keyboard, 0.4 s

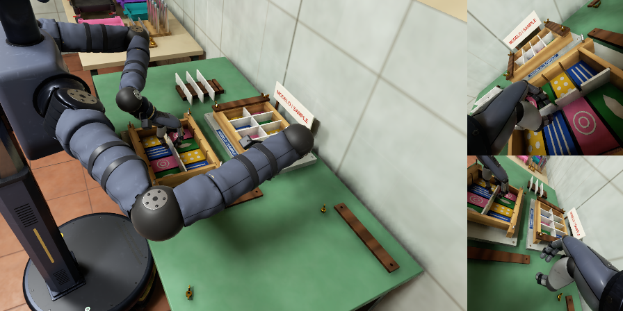R 149 628 623, 0 100 0, -3 0 100, 30, tips 15 24 124, 24 69 125, 6 69 125, -10 40 66, -21 39 60. L -145 747 834, 5 100 -1, -89 3 -45, 17, tips 15 -31 125, 24 -63 125, 6 -63 125, -10 -41 65, -21 -39 59. Base. Camera 801, 6 68 73, 100 -9 0

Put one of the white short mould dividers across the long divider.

R> x1 L> r25 w2 x1 ring 0 0 1 little 0 0 1
